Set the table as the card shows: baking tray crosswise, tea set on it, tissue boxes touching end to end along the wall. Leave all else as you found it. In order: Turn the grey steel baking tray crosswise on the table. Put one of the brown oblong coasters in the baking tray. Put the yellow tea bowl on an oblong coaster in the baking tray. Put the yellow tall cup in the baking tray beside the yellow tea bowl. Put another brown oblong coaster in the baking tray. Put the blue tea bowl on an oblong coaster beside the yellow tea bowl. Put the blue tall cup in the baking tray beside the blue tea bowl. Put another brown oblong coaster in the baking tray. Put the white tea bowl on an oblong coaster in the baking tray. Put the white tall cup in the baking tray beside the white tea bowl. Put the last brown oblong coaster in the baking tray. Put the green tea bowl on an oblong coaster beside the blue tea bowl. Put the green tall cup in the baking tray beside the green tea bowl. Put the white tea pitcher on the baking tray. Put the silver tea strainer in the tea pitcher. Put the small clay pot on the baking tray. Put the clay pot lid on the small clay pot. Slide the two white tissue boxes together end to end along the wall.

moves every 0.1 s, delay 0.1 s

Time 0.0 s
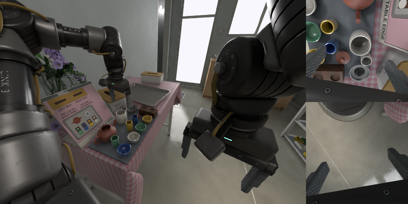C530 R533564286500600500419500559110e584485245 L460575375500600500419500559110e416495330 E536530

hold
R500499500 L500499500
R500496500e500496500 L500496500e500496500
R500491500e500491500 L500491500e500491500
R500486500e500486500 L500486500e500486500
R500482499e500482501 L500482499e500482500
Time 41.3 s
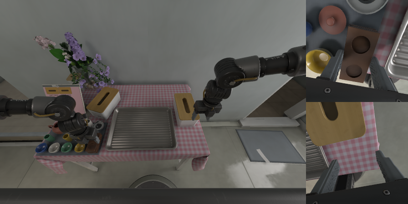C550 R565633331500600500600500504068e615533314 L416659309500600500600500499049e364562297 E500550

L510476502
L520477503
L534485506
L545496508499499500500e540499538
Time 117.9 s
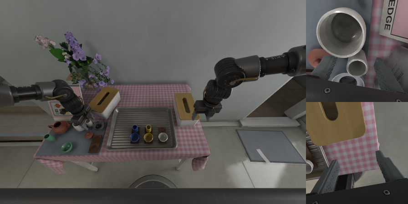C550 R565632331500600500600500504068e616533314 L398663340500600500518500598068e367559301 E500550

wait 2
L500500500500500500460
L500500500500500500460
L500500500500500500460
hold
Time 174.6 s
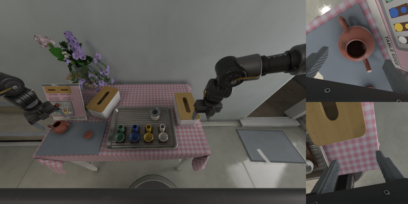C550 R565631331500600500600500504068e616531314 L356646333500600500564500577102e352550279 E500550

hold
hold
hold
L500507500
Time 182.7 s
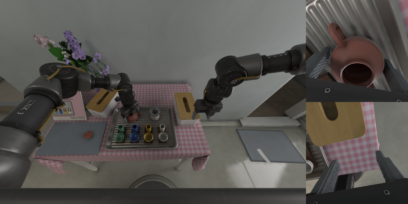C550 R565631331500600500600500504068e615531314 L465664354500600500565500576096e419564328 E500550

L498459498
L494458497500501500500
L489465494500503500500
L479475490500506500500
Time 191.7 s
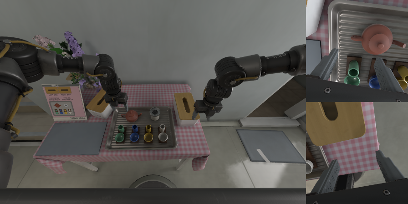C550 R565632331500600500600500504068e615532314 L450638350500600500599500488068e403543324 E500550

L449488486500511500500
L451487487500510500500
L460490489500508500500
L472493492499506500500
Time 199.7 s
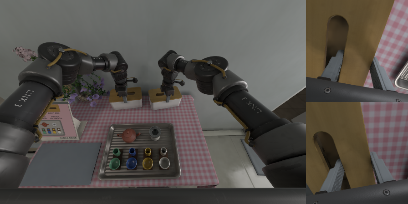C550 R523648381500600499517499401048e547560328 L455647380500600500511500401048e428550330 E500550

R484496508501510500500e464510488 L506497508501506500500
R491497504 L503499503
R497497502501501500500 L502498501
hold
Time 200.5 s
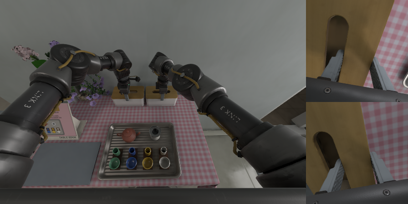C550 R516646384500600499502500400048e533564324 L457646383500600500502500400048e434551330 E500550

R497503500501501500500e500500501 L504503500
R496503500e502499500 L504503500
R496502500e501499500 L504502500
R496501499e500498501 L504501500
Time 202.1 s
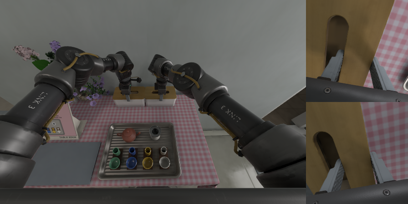C550 R515647384500600501501501400048e534562325 L459648383499600500503500400048e436553331 E500550

hold
R497503499499500500518 L503502500499501499518
hold
hold
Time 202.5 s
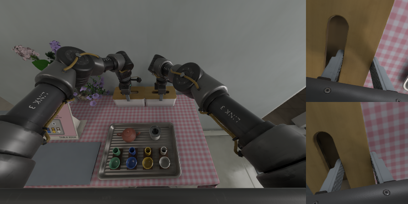C550 R514648384500600500502500400053e534562324 L459648384500600500502500400048e436553331 E500550

L501502499500500500500
R501500500
hold
hold
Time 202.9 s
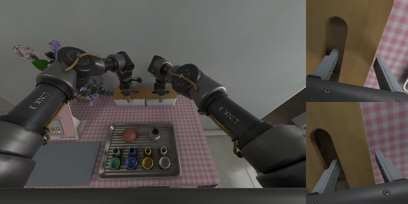C550 R514648384500600500501500400066e533563324 L460648383500600500502500400066e437553330 E500550

hold
hold
R500491500e505489503 L500491500
R500481500e507482503 L500481500
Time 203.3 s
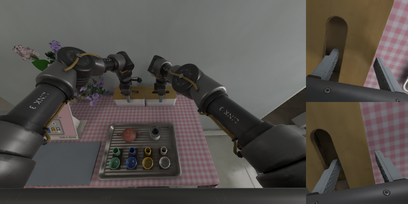C550 R514648384500600500501500400066e533563324 L460648383500600500502500400066e437553330 E500550

R501469499 L500470499
R501465495 L499464496
R503462489 L498461490
R504464481 L496463481
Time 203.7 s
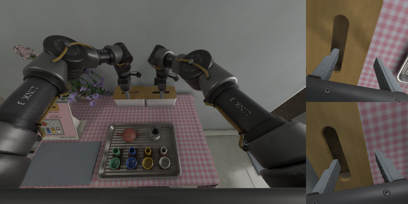C550 R514636383500600500501500400066e537553326 L459636382500600500502500400066e434545330 E500550

R508467471 L493468470
R510471461e555461503 L490472460
R512473454e552458498 L488475453
R512476450e544463494 L487477451
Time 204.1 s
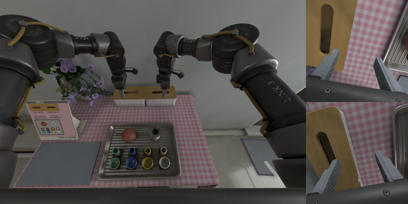C550 R517623371500600501502501400066e557538329 L456623369500600500502500400066e420533327 E500550

R511481456 L489481457
R509487466 L492486467
R506494482 L496492482
R503499493
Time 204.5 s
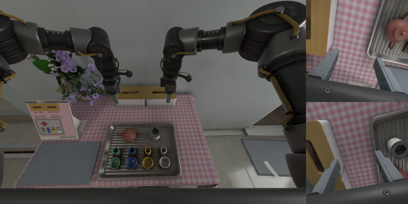C550 R521615355500600501502501400066e572527327 L452616354500600501502501400066e406526322 E500550

hold
hold
hold
hold
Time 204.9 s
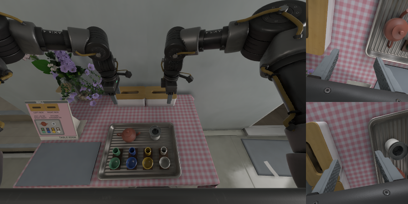C550 R522615354500600500501500400066e573526326 L452615353500600500502500400066e405525321 E500550

hold
hold
R500500499
hold
hold
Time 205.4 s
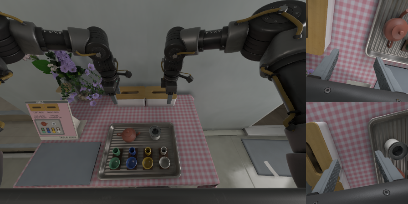C550 R522616354500600499501499400066e573526327 L452616353500600500502500400066e405526321 E500550

hold
hold
hold
hold
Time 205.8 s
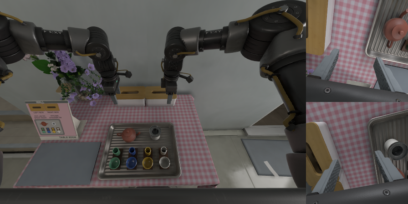C550 R522615354500600500501500400066e573526327 L452615353500600500502500400066e405526321 E500550

hold
hold
hold
hold
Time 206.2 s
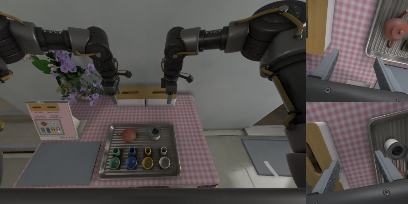C550 R522615354500600500501500400066e573526327 L452615353500600500502500400066e405526321 E500550

hold
R500500500
done
